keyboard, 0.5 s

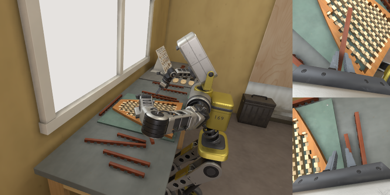R 139 598 1404, -45 88 13, 28 0 96, 25. L 33 587 951, 0 85 53, 96 -15 24, 15. Base. Camera 670, 3 42 91, 100 -8 0

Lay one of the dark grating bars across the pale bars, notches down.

R> d11 f8 w20 i1 j2 L> d83 w87 i1 e15 l2 x15
